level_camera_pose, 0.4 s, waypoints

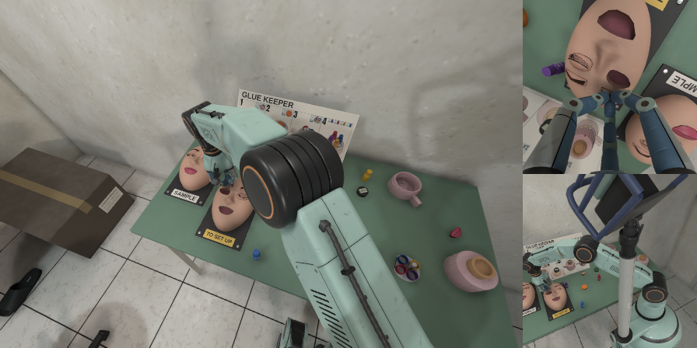R -114 616 408, 13 99 -5, -89 14 43, 5, tips 0 -10 147, 9 5 147, -9 5 147. Base. Camera 707, 0 82 58, 100 0 0
R471654352513599495411514543005t500500500i500500500m500500500 B500500500

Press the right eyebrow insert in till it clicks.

R472659352514599495411514543000t500515492i482490489m519489488
